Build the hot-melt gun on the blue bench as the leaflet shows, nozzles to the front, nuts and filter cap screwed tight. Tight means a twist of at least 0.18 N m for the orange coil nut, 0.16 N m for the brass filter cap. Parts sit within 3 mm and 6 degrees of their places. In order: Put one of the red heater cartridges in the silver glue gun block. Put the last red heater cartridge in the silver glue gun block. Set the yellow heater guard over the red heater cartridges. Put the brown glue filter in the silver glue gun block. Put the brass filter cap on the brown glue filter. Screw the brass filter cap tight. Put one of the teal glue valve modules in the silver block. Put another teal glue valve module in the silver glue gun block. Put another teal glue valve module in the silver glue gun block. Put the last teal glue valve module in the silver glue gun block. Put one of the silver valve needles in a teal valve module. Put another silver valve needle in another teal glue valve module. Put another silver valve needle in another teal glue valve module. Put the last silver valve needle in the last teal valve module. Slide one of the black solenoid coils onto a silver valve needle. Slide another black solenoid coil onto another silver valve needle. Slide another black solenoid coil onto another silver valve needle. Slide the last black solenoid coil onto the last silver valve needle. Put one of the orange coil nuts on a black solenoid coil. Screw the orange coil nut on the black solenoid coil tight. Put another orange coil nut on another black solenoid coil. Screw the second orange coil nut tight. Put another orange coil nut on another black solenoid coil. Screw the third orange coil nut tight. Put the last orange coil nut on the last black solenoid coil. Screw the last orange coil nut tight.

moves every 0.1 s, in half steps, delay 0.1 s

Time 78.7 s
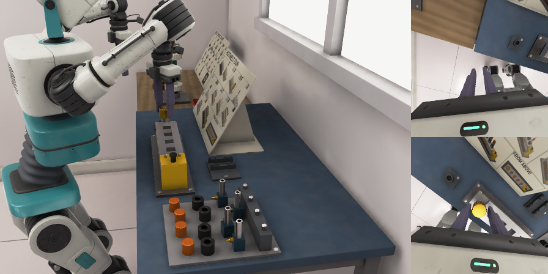C525 R466631575500600500574500433050e482542505 L420615643500600500555500417021e354569673

R500500500500392500500e516526497
R500500500500394500500
R500500500500394500500e513524498
R500500500500392500500
R502500501500392500500e511522499
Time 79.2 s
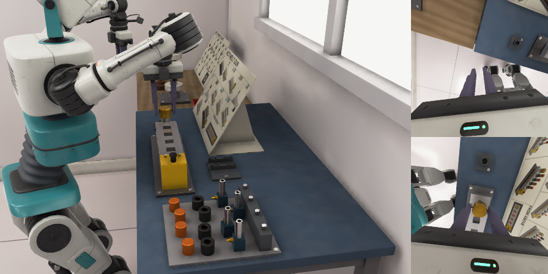C525 R466631575500600500596500529050e487549505 L420615643500600500555500417021e354569673

R500502500500392500500
R499500502500392500500
R500500500501392498500e506520500
R500500500501392498500
R500500500500392500500e506518500
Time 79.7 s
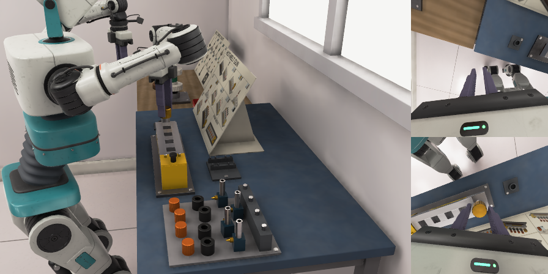C525 R466631576500600500523500597050e490556504 L420616643500600500555500417021e354569673

R500500500500392500500
R500500500500392500500
R500500500500394500500e503514503
R500500500500404500500
R500500500500418500500
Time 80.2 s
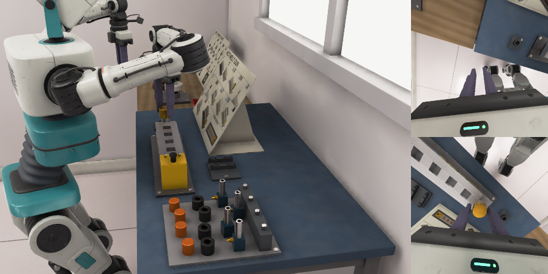C525 R466631575499600500428499569050e491562505 L420616643500600500555500417021e354569673

R500502500500450500500
R500500500500482500500
hold
R500500500500500500460
R500500500500502500460
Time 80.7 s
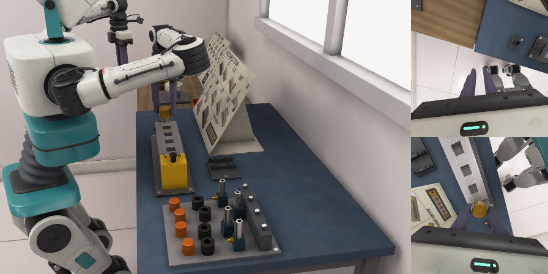C525 R466631575499600500406499535050e492564505 L420616643500600500555500417021e354569673

R500500500500502500460
hold
R500500500500500500460
R500500500500500500490
R500500500501502498490
R500500500500526500490
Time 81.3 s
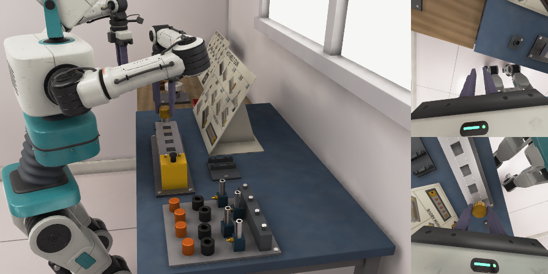C525 R466631575499600500406499535041e492564505 L420616643500600500555500417021e354569673

R500500500500558500500e496486499
R500500500500582500500
R500500500500598500500e496484501
R502500501500606500500
R502500501500608500500e494478498
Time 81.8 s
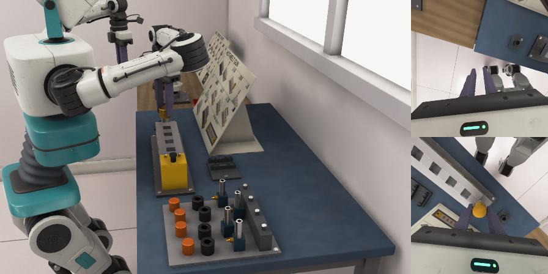C525 R466631576500600500442500582041e491561505 L420615643500600500555500417021e354569673

R502500501500608500500
R502500501500608500500e492478498
R502500501500608500500
R501500498500608500500e490476497
R501500498500608500500
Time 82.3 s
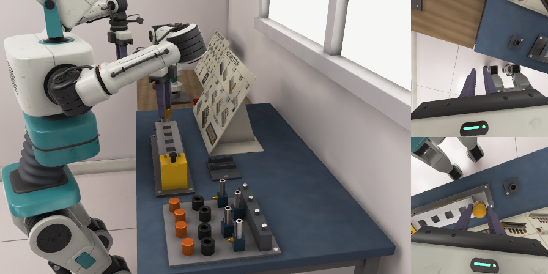C525 R466631576500600500541500591041e489555505 L420616643500600500555500417021e354569673

R501500498500608500500e490476499
R501500498501608498500
R501500498501608498500e487472502
R501502498500608500500
R501502498500608500500e484472503
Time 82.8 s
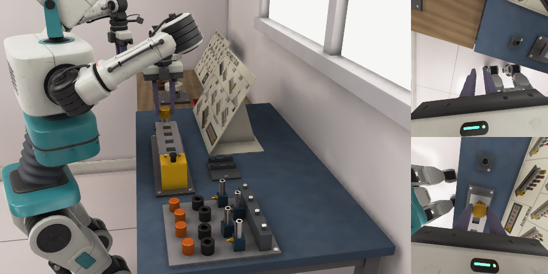C525 R466631576500600500599500510041e486548505 L420615643500600500555500417021e354569673

R501502498500608500500
R501502498500608500500e480470504
R501502498500608500500
R501502498500608500500
R501502498500608500500e477468507
